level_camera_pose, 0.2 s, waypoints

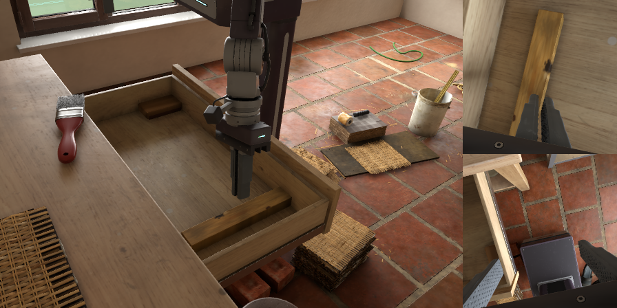R -324 331 1088, 0 100 0, -57 0 82, 110. L 45 540 608, 3 97 -26, -57 23 79, 7. Camera 599, 3 60 80, 100 -5 0
R419583522500600500443500582110 L511635402503597474443523579007

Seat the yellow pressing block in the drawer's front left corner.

L507635403517593468445535576000
